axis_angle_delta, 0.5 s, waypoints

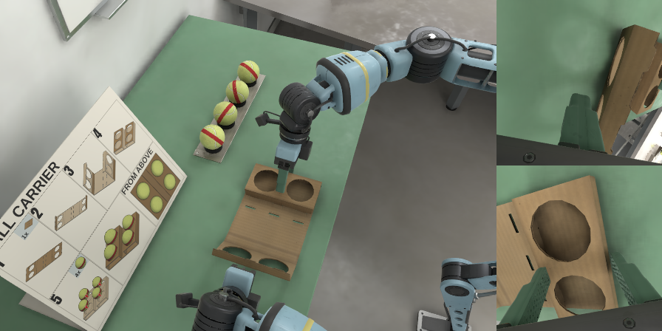R 655 -62 39, 3 28 -96, -9 -95 -28, 70. L 677 227 49, -5 -63 -78, -6 -77 63, 0. Base. Camera 581 549 904, 16 -58 -80, -97 -26 -1

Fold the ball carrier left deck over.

right position: 0.0 0.3 -0.9; rotation: -0.99 0.11 0.00 8.2
left position: 0.0 -3.0 0.6; rotation: 0.52 -0.82 0.24 0.3; gripper: 1.5
base: 0.0 0.0 0.0
